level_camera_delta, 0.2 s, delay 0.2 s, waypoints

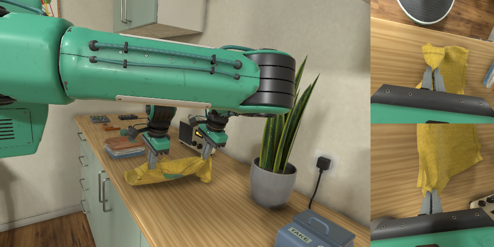R 101 315 776, -15 96 23, -53 -28 80, 2. L -89 331 694, -12 98 17, -54 -21 82, 4. Camera 436, 2 25 97, 100 -8 0

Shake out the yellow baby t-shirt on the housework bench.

R506509490499500500498 L506509491500500500497
